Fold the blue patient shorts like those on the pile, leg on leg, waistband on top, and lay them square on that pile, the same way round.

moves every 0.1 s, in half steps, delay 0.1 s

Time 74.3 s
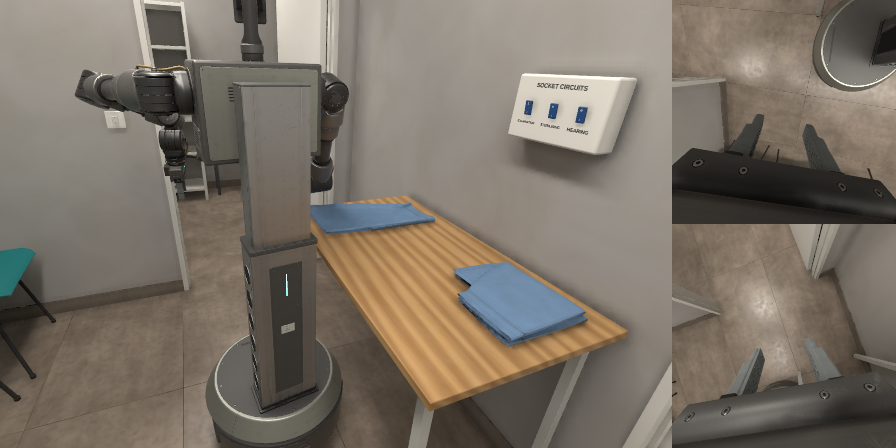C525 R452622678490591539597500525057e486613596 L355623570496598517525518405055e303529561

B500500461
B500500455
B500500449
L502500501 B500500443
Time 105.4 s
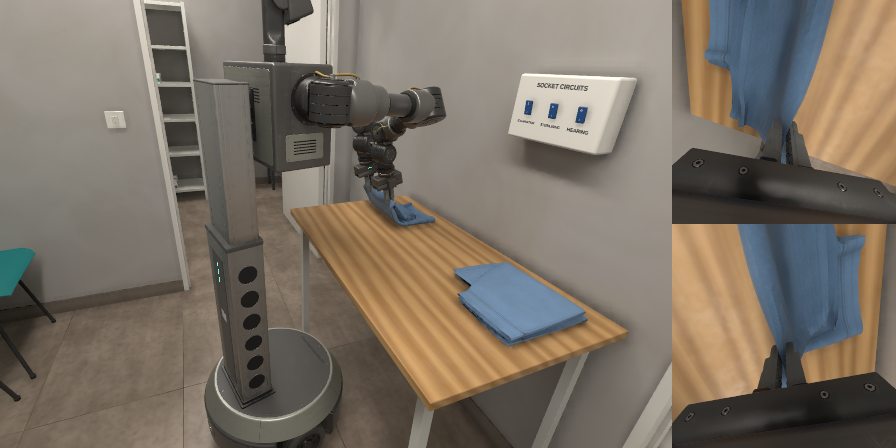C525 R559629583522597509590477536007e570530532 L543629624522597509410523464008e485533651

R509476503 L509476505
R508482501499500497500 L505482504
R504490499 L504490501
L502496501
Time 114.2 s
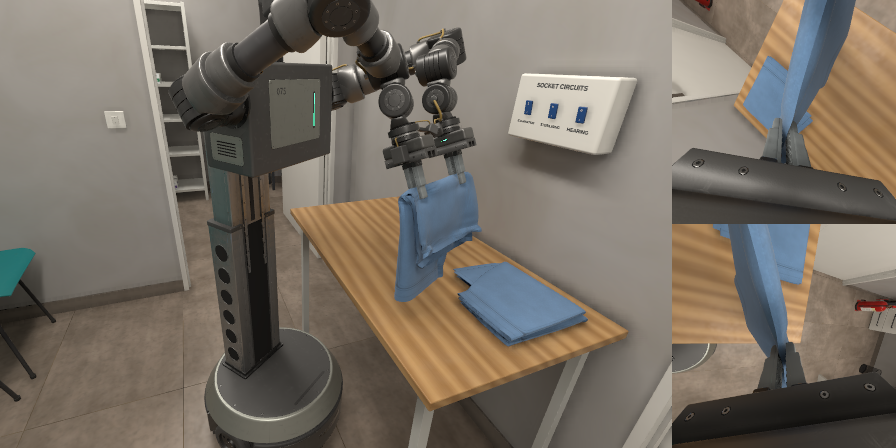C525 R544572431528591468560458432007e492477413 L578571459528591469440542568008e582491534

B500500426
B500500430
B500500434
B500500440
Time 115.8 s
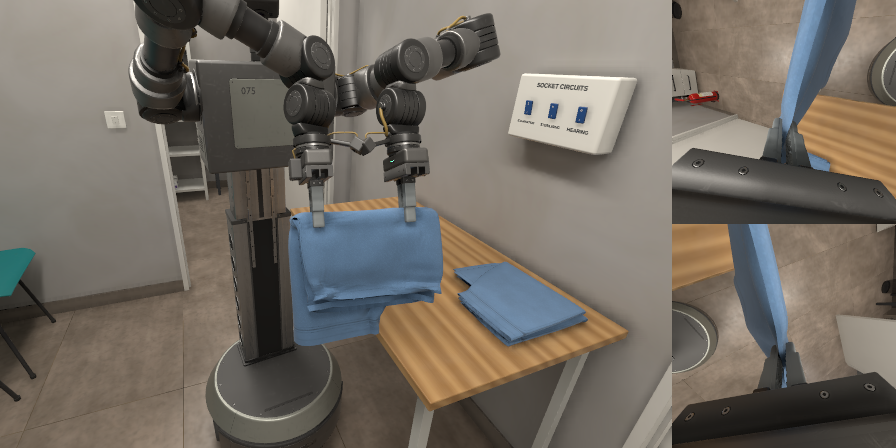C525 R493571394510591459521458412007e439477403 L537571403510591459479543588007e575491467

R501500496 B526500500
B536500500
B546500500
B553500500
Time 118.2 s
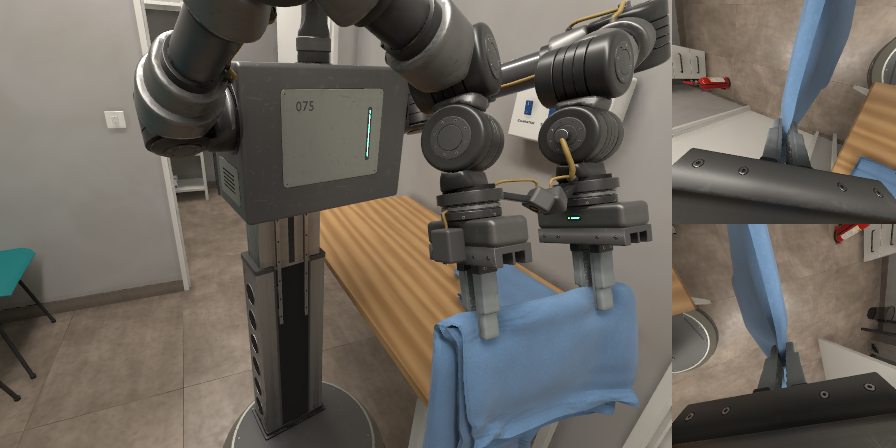C525 R547572329516591461534458416007e492477330 L589572345516591461466542584007e617491414

B500500559
L501500503 B500500565
B500500569
L501498503 B500500574
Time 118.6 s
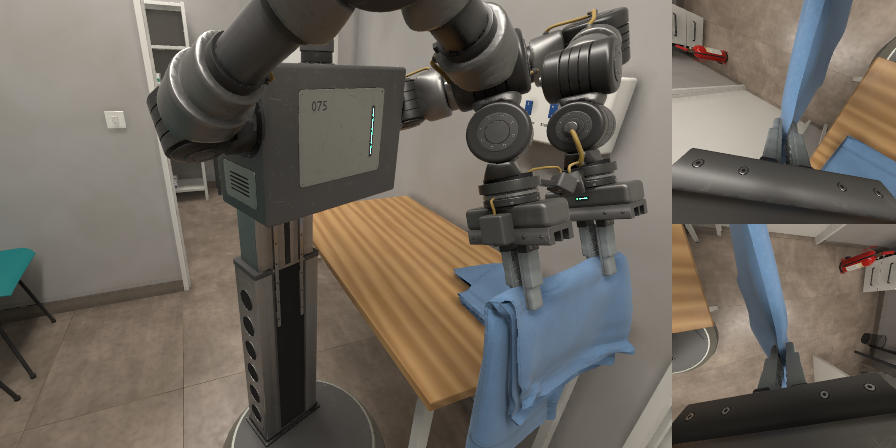C525 R567572344523591465549458424007e513477334 L605572367523591465451542576007e620491441

B500500578
R499496504 B500500581
B500500581
L499498502500498500500 B500500582
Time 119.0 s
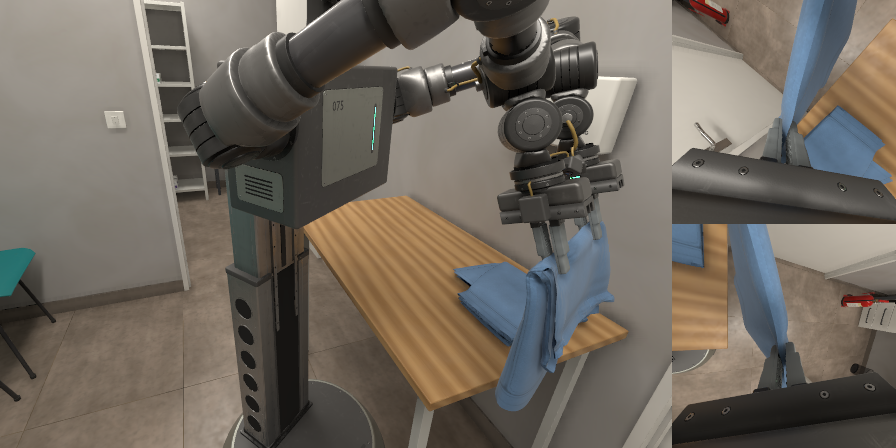C525 R591572372531591472568458440007e538477345 L621571404532591472432542560007e616491475

R498498499500498500500 B500500583
B500500583
B500500583
B500500580
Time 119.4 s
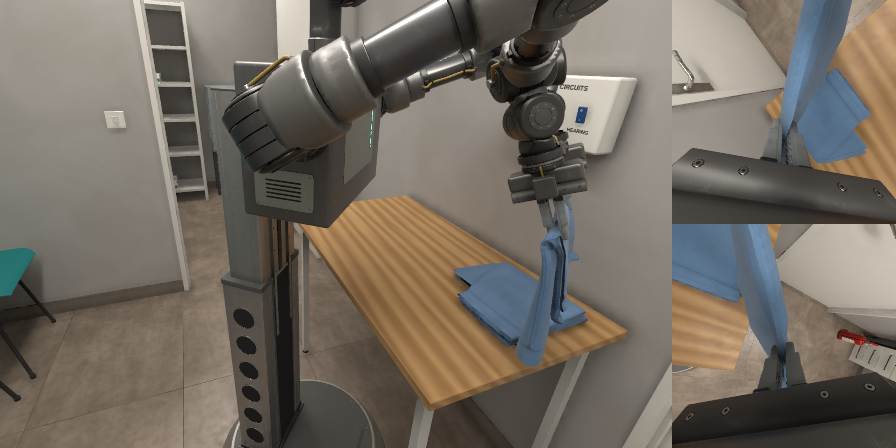C525 R605572401537591481581458459007e561477362 L626571440538591481419542541007e604491507

B500500579
B500500575
B500500570
B500500567
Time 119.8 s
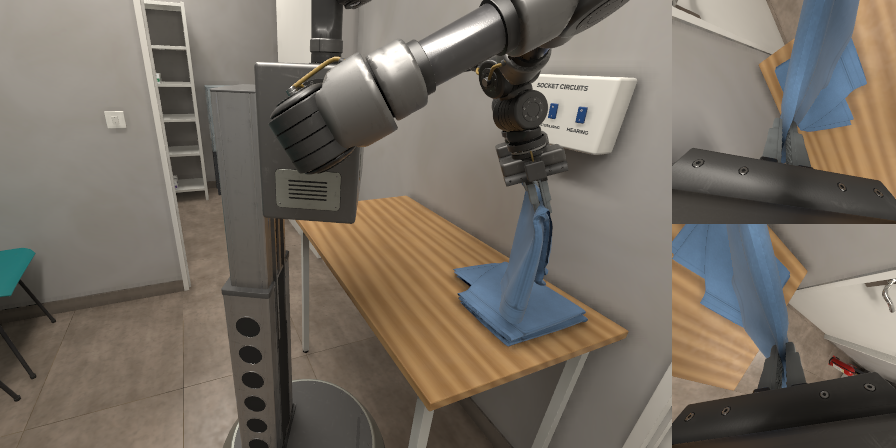C525 R611571426540591489588458476007e577477382 L624571469541591489413542524007e586491533

B500500562
R499500497 B500500555
B500500550
L499500497500500500500 B500500544
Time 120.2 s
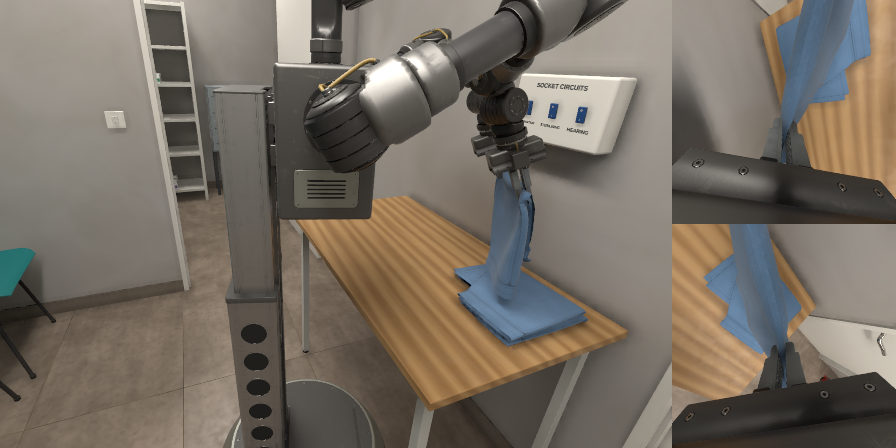C525 R612572449542591496590458491007e586477400 L617571493542591496410542509007e569491550

B500500537
R499498496 L501498498 B500500529
L501498498 B500500521
B500500513
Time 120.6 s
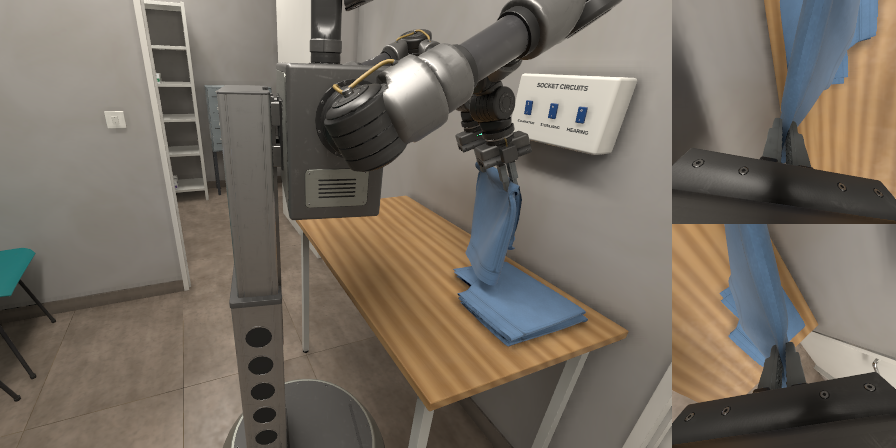C525 R611572461542591500591458500007e590477409 L612571505542591500409542501007e559491558

R499498496500502500500 L501500496 B500500506
hold
hold
hold
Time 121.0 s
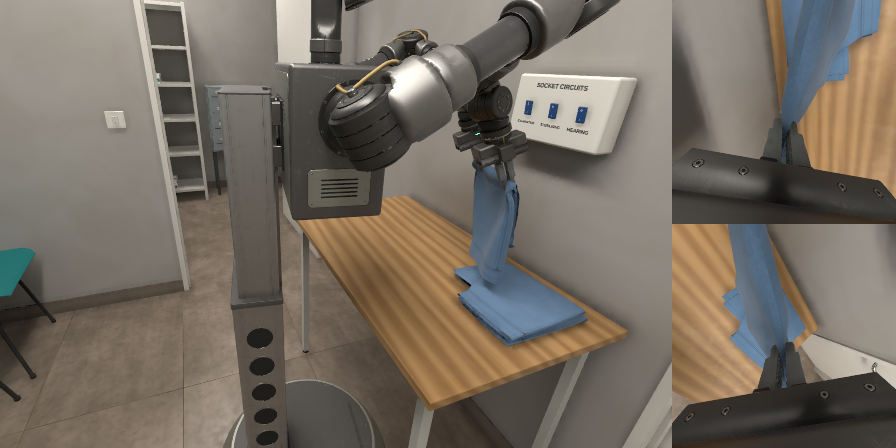C525 R611571462542591500591458500007e590477411 L612572506542591500409542500007e558491558

hold
hold
hold
hold
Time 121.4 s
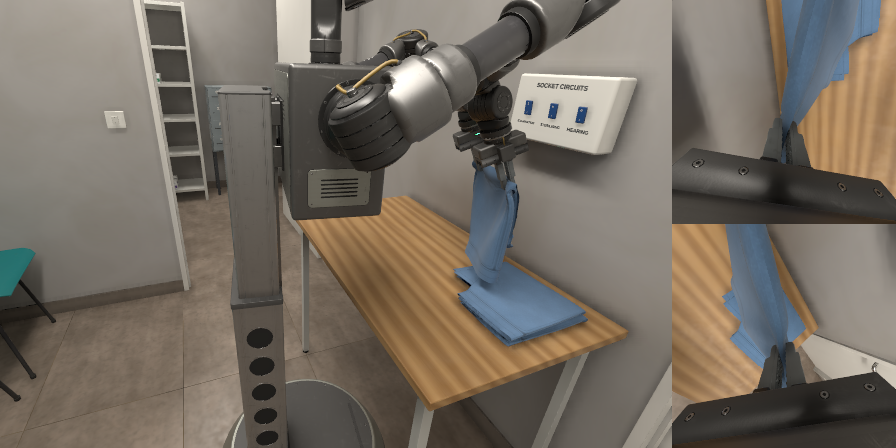C525 R611571462542591500591458500007e590477411 L612572506542591500409542500007e558491558

hold
hold
hold
hold
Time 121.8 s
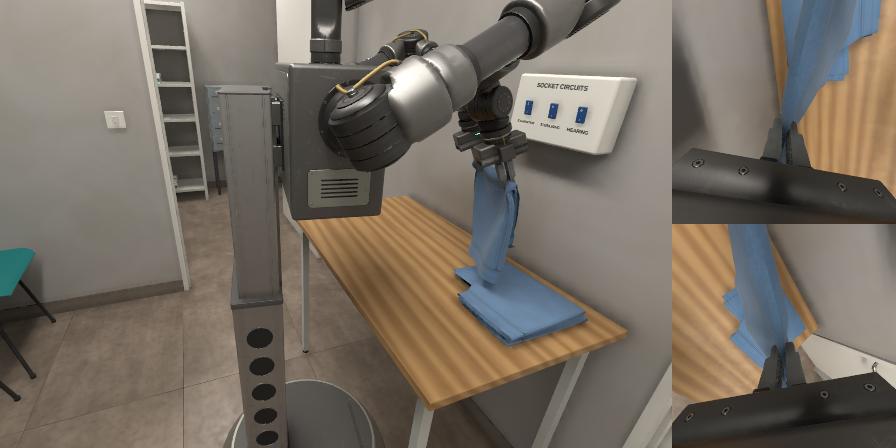C525 R611571462542591500591458500007e590477411 L612572506542591500409542500007e558491558

hold
hold
hold
hold
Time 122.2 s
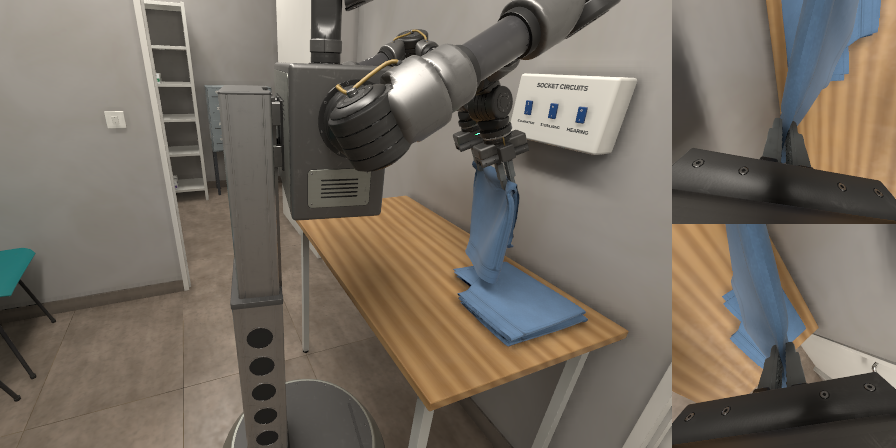C525 R611572462542591500591458500007e590477411 L612572506542591500409542500007e558491558

R499500497 L497500497
R498500495 L496500494
R495500490499498502500 L491500490499498502500
R492498487499496502500 L487500487499496504500
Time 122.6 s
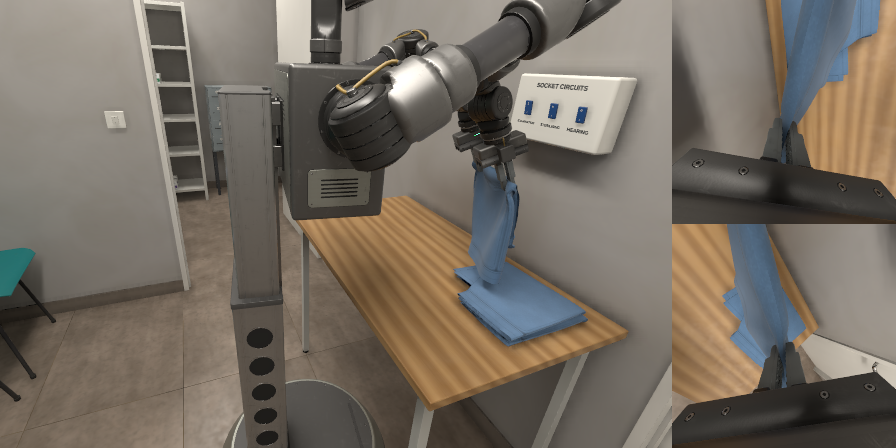C525 R610572461541591500591459501007e590477410 L611572505541591500409541499007e559491557

R489498482499496504500 L483500482499496504500
R488500479499494504500 L481500476501496504500
R485502476499494504500 L477500473501494504500e508480471
R484502473500494506500 L476498473499492504500e503468467
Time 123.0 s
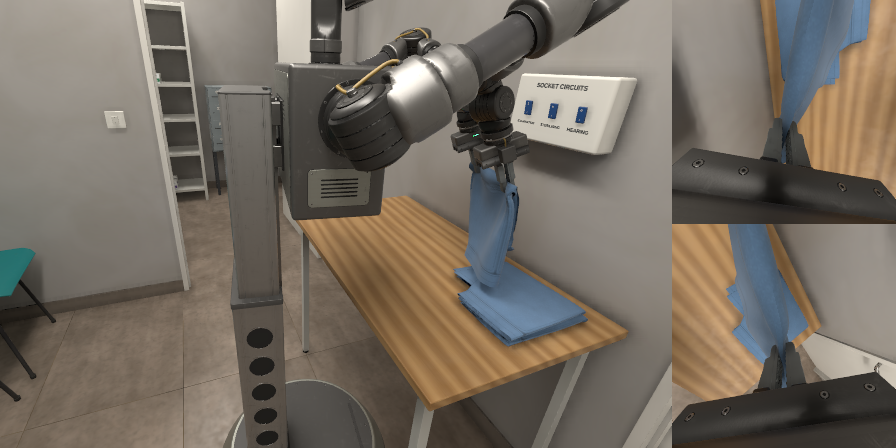C525 R608572457539592501592461504007e591477405 L607572501539592501408539496007e560489553

R483500471500494506500 L472500469498492506500e503472465
R481500468497492508500 L469500466497492508500
R480500466497490508500 L467502466499492508500
R478500465497490508500 L466502463499492508500
